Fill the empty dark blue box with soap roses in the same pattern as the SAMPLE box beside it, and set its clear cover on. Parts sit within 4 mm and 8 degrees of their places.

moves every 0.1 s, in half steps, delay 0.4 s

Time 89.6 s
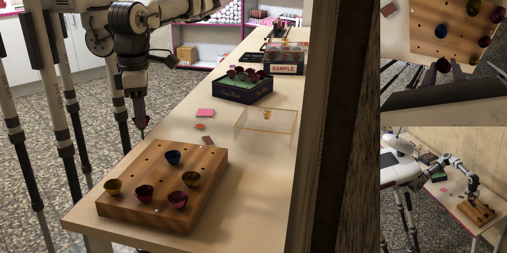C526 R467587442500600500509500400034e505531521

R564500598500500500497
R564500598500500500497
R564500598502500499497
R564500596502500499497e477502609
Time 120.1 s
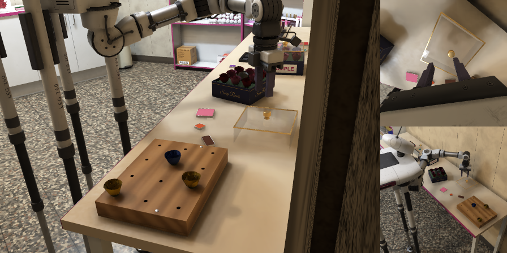C526 R546596495500600501537501407047e507540578

hold
hold
R500514500498500501496
R500532500
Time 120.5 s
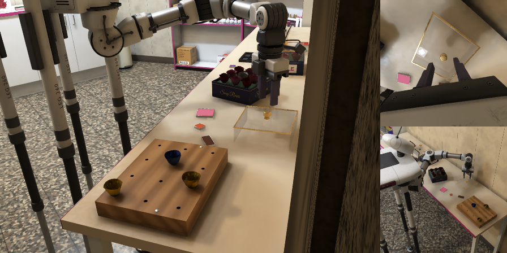C526 R548600491500600501540501409047e510542572

R501548502500500500500
R501554502
R500546500
R500532500
R500516500
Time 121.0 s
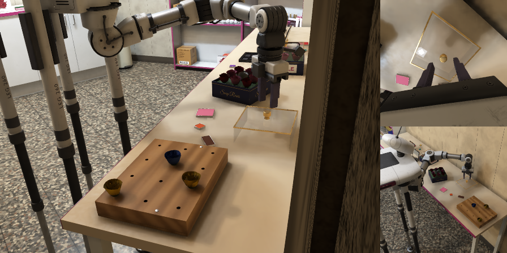C526 R547603491499600500540500408047e510544573

R500506500
hold
R500500500500500500472
hold
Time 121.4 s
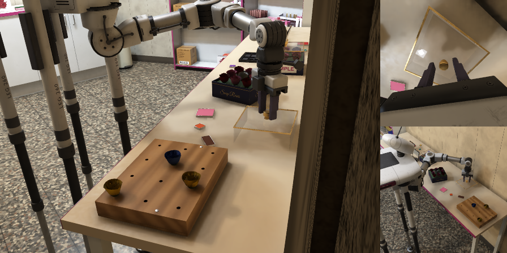C526 R548612491500600500540500408043e511548573

hold
hold
hold
hold
hold
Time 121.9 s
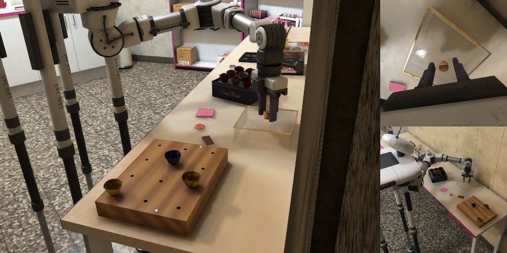C526 R548612491500600500540500408043e511548573

R500500500500500500494
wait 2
R500478500
R500454500
R500424500
R498408501
R498400505
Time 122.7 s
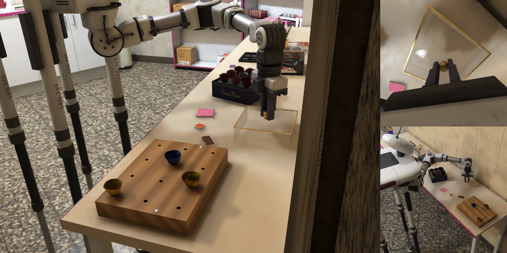C526 R548612491500600500540500408021e511548573

R497408517
R496428542500504500500
R494450567500506500500
R493474588500508500500
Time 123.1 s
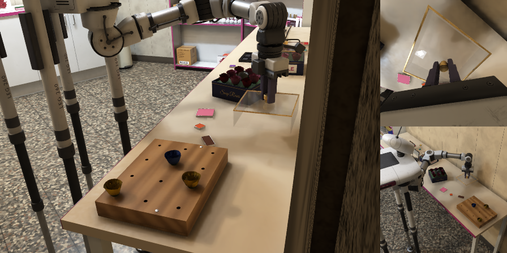C526 R547597491500600500540500408021e509542573

R492490599500510500500
R490500609500512500500
R489500612500514500500
R489500612501514502500
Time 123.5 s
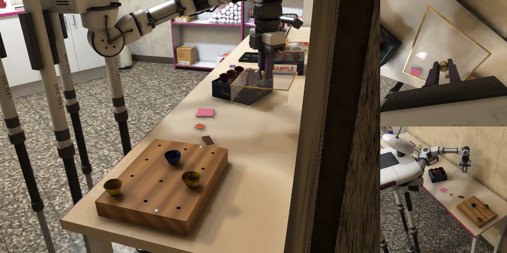C526 R547584501500600500538500407021e506535579

R491500611501512502500
R491500611501512502500
R490500613500512500500
R489498612500512500500
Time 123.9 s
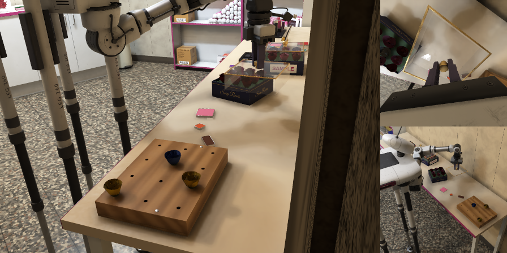C526 R544583523500600500529500404021e498536596

R489498612500512500500
R489500607501512502500
R490500600500512500500e438492543
R493506583500510500500e444476531
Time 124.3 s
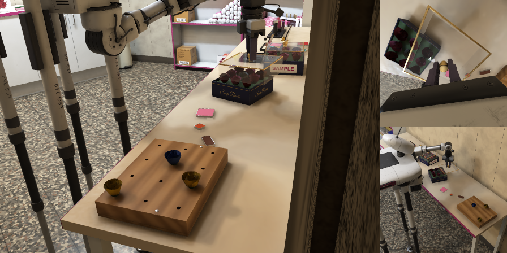C526 R542583545500600499521500402021e486538612

R494512567502508499500e456484523
R496524542
R499528521
R499520507
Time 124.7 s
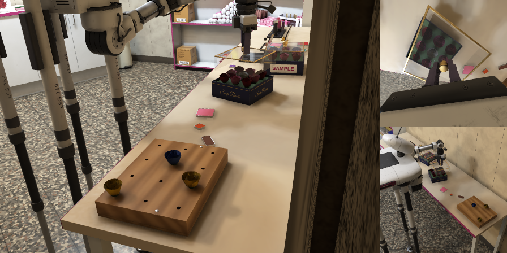C526 R540583567499600499512499401021e474540623

R501508502
hold
hold
R500502500
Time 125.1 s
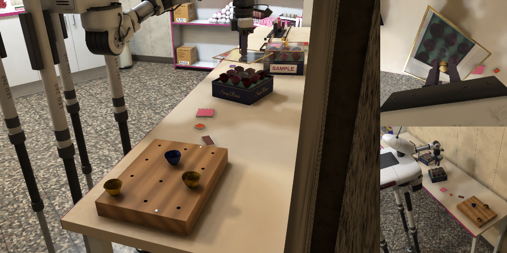C526 R539588574499600500510500400021e467540627

R500506500
R501508502
R503510501
R501510502
R500512500
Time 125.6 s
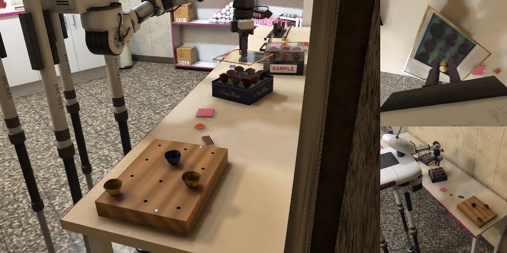C526 R540589574499600500510500400021e467541627

R500510500
R500512500
R500512500
R500512500
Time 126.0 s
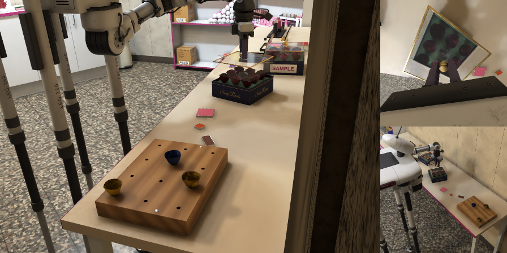C526 R540591575500600500510500400021e467541627

R500510500
R500510500
R500510500
R500510500
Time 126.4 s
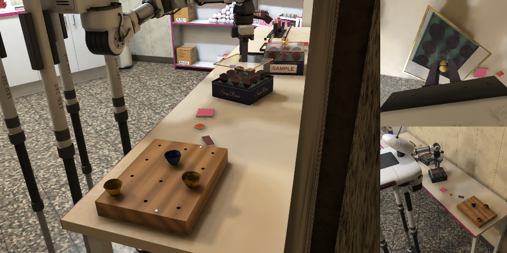C526 R540594575499600500510500400021e467543627

R500510500
R498510501
R498512501
R500512500
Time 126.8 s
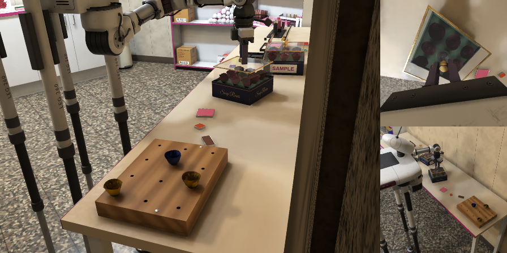C526 R540596575500600500510500400021e467544627

R500510500
R500510500
R500508500
R500498500
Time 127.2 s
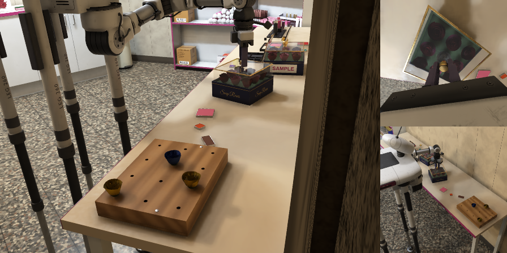C526 R540599575499600500510500400021e467545628

hold
hold
hold
hold
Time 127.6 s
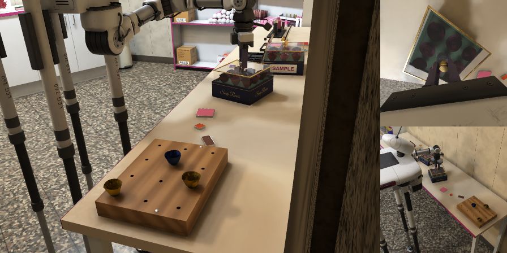C526 R540599575500600500510500400021e467546628

hold
R500500500500500500515
hold
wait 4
R500494500500500500540
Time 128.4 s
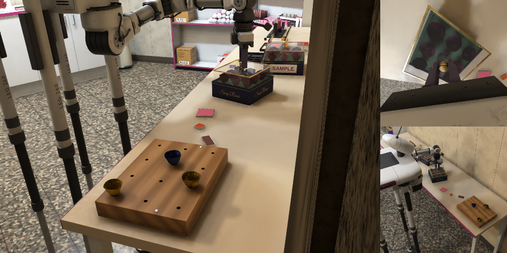C526 R540599575499600500510500400021e467546628

R500476500500500500540
R500452500500500500540
R500428500
R499412498
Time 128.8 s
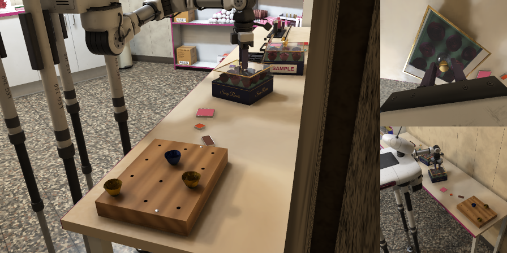C526 R540599575499600500510500400050e467545628

R497408499
R497418499
R500438500
R500460500
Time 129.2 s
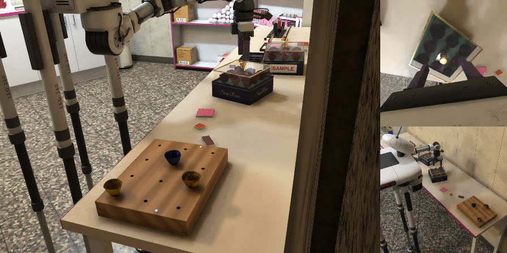C526 R540588575500600500510500400078e467541627

R500482500
hold
hold
hold
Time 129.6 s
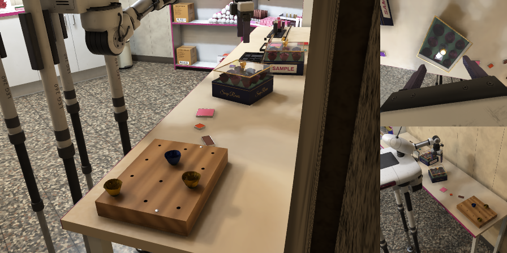C526 R540573575500600500510500400090e467533624

R500500500
hold
hold
hold
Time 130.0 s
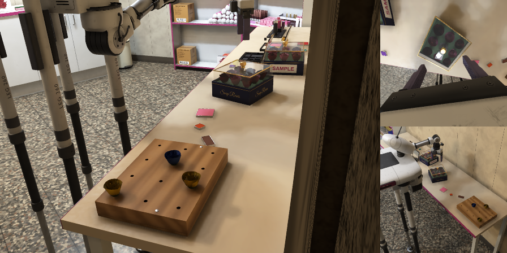C526 R540572575499600500510500400090e467533624

hold
hold
hold
hold
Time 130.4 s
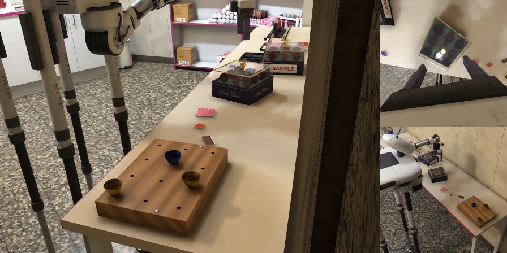C526 R540572575499600500510500400090e467533624

done
